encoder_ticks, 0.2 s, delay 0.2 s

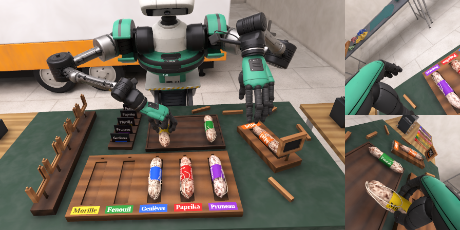R joints 91 51 -88 110 109 -53 -38, 433 -39 927, -1 8 -100, 2 100 8, 31, tips 14 28 124, 24 73 125, 6 74 125, -10 42 56, -22 42 51. L joints 90 47 -52 98 62 -94 39, 580 215 1109, 0 0 -100, -100 1 0, 96, tips 15 12 123, 21 -106 124, 4 -106 125, -13 -107 122, -28 -104 102. Torso joints 230. Base. Camera 1141 21 1485, -82 -2 -57, 1 100 -5
3084,2625,1050,3304,3290,1440,1620,31,14,28,124,24,73,125,6,74,125,-10,42,56,-22,42,51,3067,2586,1451,3162,2748,978,2494,96,15,12,123,21,-106,124,4,-106,125,-13,-107,122,-28,-104,102,230,0,0,2048

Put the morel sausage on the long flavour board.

3087,2664,1089,3150,3404,1325,1430,16,16,42,120,23,64,123,6,69,123,-10,43,56,-21,41,51,3069,2585,1452,3162,2749,976,2494,96,15,12,123,21,-106,124,4,-106,125,-13,-107,122,-28,-104,102,229,0,0,2048
